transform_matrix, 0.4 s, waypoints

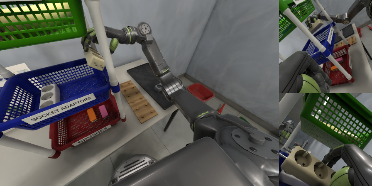R 473 -1 373, -17 79 -59, -1 60 80, 43, tips 15 18 124, 24 76 125, 6 77 125, -10 42 56, -22 42 51. L 197 424 341, 15 -27 -95, -48 82 -30, 0, tips 21 -44 80, 17 -48 124, 6 -44 74, -10 -40 66, -22 -39 59. Base. Head -22 48. Camera 94 -28 532, 62 -25 -74, -38 -93 0
right matrix: -0.985 -0.007 -0.174 0.473 -0.143 0.599 0.787 -0.001 0.099 0.800 -0.591 0.373; gripper: 0.043; thumb: 0.015 0.018 0.124; index: 0.024 0.076 0.125; middle: 0.006 0.077 0.125; ring: -0.010 0.042 0.056; little: -0.022 0.042 0.051
left matrix: -0.866 -0.478 0.145 0.197 -0.500 0.824 -0.268 0.424 0.008 -0.305 -0.952 0.341; gripper: 0.000; thumb: 0.021 -0.044 0.080; index: 0.017 -0.048 0.124; middle: 0.006 -0.044 0.074; ring: -0.010 -0.040 0.066; little: -0.022 -0.039 0.059
base: 0.000 0.000 0.000
head: -0.385 0.837

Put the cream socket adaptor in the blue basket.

right matrix: -0.986 -0.043 -0.161 0.458 -0.147 0.681 0.717 0.099 0.078 0.731 -0.678 0.329; gripper: 0.029; thumb: 0.018 0.038 0.120; index: 0.023 0.063 0.123; middle: 0.006 0.070 0.123; ring: -0.011 0.042 0.057; little: -0.021 0.041 0.052
left matrix: -0.866 -0.478 0.146 0.197 -0.500 0.824 -0.268 0.424 0.008 -0.305 -0.952 0.341; thumb: 0.022 -0.045 0.081; index: 0.017 -0.048 0.125; little: -0.022 -0.038 0.060
